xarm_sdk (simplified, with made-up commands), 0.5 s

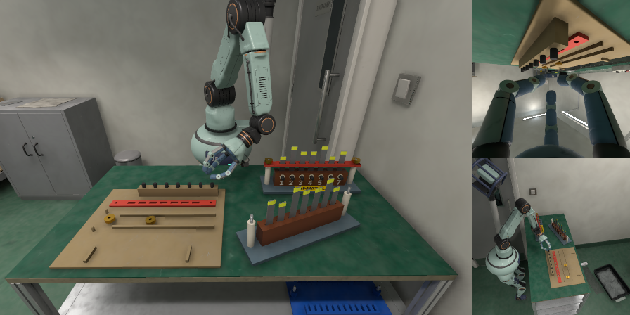R 408 -15 104, 43 -73 -53, 88 22 41, 24, tips 0 -20 147, 17 10 147, -17 10 147. Base. Camera 1039 66 493, -88 1 -47, 1 100 0
arm.set_servo_cartesian([407.6, -15.1, 103.6, 142.1, 47.8, 74.2])
arm.set_gripper_position(142)
arm.move_thumb(0.0, -20.0, 146.7)
arm.move_index(16.9, 10.1, 146.5)
arm.move_middle(-17.2, 10.0, 146.6)
base.move(0.0, 0.0, 0.0)

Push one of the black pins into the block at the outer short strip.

arm.set_servo_cartesian([405.7, -13.3, 93.3, 141.1, 47.7, 72.1])
arm.set_gripper_position(144)
arm.move_thumb(0.0, -19.8, 147.0)
arm.move_index(17.1, 10.3, 146.6)
arm.move_middle(-16.8, 9.6, 146.8)
